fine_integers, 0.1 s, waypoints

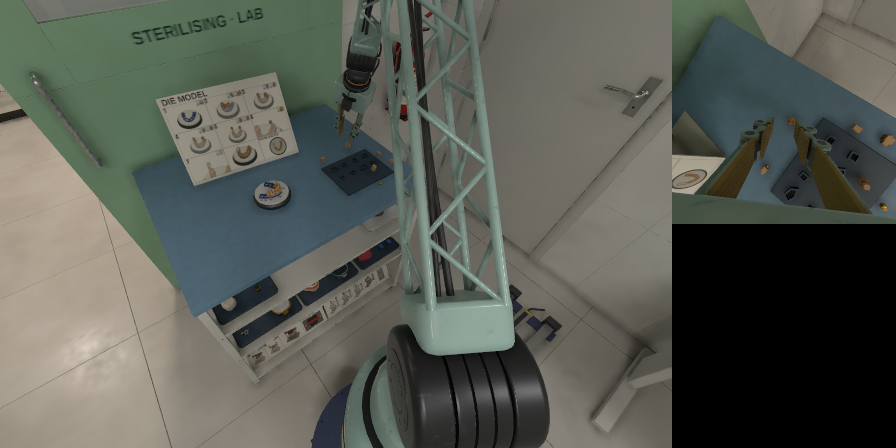R 867 -475 78, 28 -7 -96, -87 -44 -23, 42. Base. Camera 43 166 761, 52 -38 -77, -58 -81 0
86653,-47522,7760,-25516,16104,-4233,4219,0,0,0

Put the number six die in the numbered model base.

86450,-47971,7153,-26746,15973,-558,4218,-10,39,2
